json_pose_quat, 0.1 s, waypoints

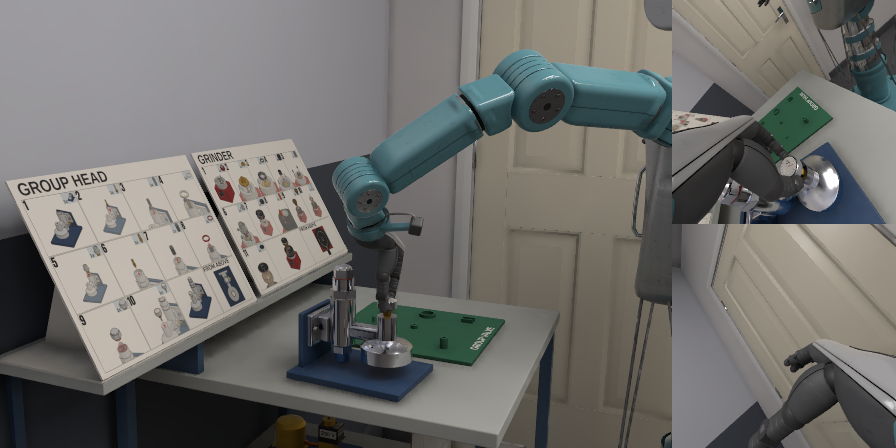R 311 -463 362, 94 33 -2, 32 -89 32, 96, tips 15 -12 123, 21 106 124, 4 106 125. L 374 582 139, 0 0 -100, -34 94 0, 16, tips 17 -25 124, 15 -68 126, 6 -44 63. Base. Camera -304 1555 485, 62 -76 -19, -78 -63 1
{"right": {"position": [0.311, -0.463, 0.362], "rotation": [0.003, -0.673, -0.234, -0.702], "gripper": 0.096, "thumb": [0.015, -0.012, 0.123], "index": [0.021, 0.106, 0.124], "middle": [0.004, 0.106, 0.125]}, "left": {"position": [0.374, 0.582, 0.139], "rotation": [0.001, -0.170, 0.985, 0.001], "gripper": 0.016, "thumb": [0.017, -0.025, 0.124], "index": [0.015, -0.068, 0.126], "middle": [0.006, -0.044, 0.063]}, "base": [0.000, 0.000, 0.000]}

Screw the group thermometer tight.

{"right": {"position": [0.311, -0.464, 0.362]}, "left": {"rotation": [0.000, -0.169, 0.986, -0.002], "gripper": 0.015, "thumb": [0.016, -0.024, 0.124], "index": [0.016, -0.068, 0.126]}, "base": [0.000, 0.001, 0.000]}
